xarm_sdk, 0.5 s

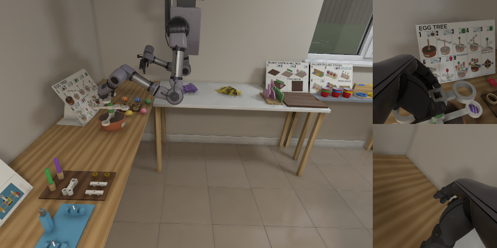R 358 -406 207, 11 -4 -99, 39 -92 9, 96, tips 15 -12 123, 26 105 124, 5 106 125, -16 106 122, -40 102 103. L 455 221 219, 1 -55 -83, -100 -3 0, 23, tips 16 -26 124, 22 -64 126, 5 -64 125, -12 -43 56, -28 -40 51. Base. Camera -7 1481 733, -1 -88 -48, -100 0 4
right.set_servo_cartesian([358.0, -406.0, 207.0, 175.1, -5.0, 23.4])
right.set_gripper_position(850)
right.move_thumb(15.0, -12.0, 123.1)
right.move_index(25.9, 105.4, 124.4)
right.move_middle(5.0, 106.3, 125.3)
right.move_ring(-16.1, 106.2, 121.7)
right.move_little(-39.7, 102.0, 103.2)
left.set_servo_cartesian([455.2, 221.4, 218.8, 179.7, -33.6, -88.1])
left.set_gripper_position(201)
left.move_thumb(15.7, -26.2, 124.4)
left.move_index(21.9, -63.7, 125.6)
left.move_middle(5.0, -64.1, 124.8)
left.move_ring(-11.8, -42.7, 55.9)
left.move_little(-27.8, -40.3, 51.1)
base.move(0.0, 0.0, 0.0)

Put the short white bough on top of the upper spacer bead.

right.set_servo_cartesian([358.1, -405.9, 207.1, 175.1, -5.0, 23.4])
left.set_servo_cartesian([454.8, 222.1, 200.4, 179.7, -33.5, -88.1])
left.set_gripper_position(68)
left.move_thumb(18.0, -47.3, 118.4)
left.move_index(21.0, -51.9, 122.4)
left.move_middle(5.0, -55.8, 122.0)
left.move_ring(-11.6, -42.3, 56.2)
left.move_little(-27.6, -40.4, 51.2)
base.move(-0.2, -0.1, 0.0)
